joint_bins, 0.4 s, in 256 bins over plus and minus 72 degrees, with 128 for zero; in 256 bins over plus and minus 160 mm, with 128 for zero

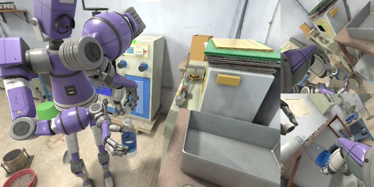R joints 62 1 -85 97 -33 -78 162, 477 207 14, 60 77 -22, 79 -61 0, 48, tips 15 11 125, 21 74 126, 4 75 125, -13 75 121. L joints 144 23 -125 82 113 -113 158, 479 210 175, 0 0 -100, 42 -91 0, 22, tips 16 -28 124, 22 -64 125, 4 -66 125, -13 -60 121. Torso joints 492. Camera 843 115 442, -81 32 -49, 37 93 -1

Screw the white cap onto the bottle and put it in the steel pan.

128 128 128 128 128 128 128 89 128 128 128 128 128 128 128 128 128 128 128 128 128 142 132 140 127 142 132 19 128 128 128 128 128 128 128 128 128 128 128 128 128
